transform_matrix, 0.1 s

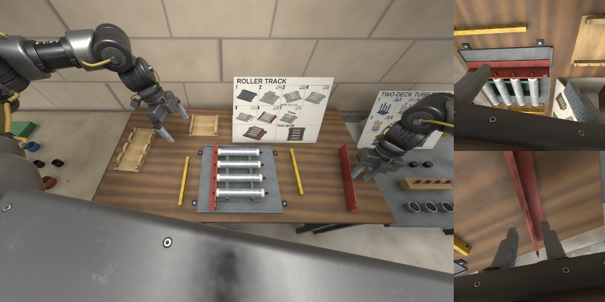R 456 -443 96, -20 2 -98, -8 -100 0, 34. L 480 265 203, -5 -34 -94, 99 -14 0, 110. Base. Head 10 57. Camera 119 12 663, 53 10 -84, 18 -98 0
right matrix: 0.976 -0.077 -0.204 0.456 -0.075 -0.997 0.016 -0.443 -0.205 0.000 -0.979 0.096; gripper: 0.034
left matrix: 0.131 0.990 -0.047 0.480 0.931 -0.139 -0.338 0.265 -0.342 0.001 -0.940 0.203; gripper: 0.110
base: 0.000 0.000 0.000
head: 0.181 0.999

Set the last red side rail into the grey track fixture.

right matrix: 0.976 -0.078 -0.204 0.469 -0.076 -0.997 0.016 -0.443 -0.205 0.000 -0.979 0.091
left matrix: 0.133 0.990 -0.047 0.480 0.930 -0.141 -0.338 0.265 -0.342 0.001 -0.940 0.203
